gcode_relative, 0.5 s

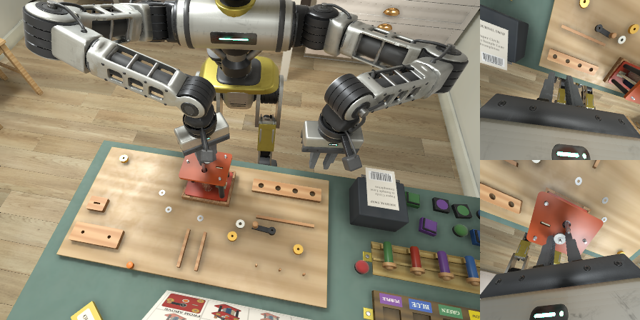R 379 -49 145, 0 0 -100, 50 -87 0, 21. L 401 218 184, 0 0 -100, 0 -100 0, 21. Base. Camera 758 60 742, -53 -4 -84, -7 100 0

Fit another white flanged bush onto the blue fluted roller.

T1 G91 G1 X0.2 Y0.4 Z8.4 A0.2 B0.2 C0.1 S36.4
T2 G91 G1 X5.3 Y-9.2 Z1.0
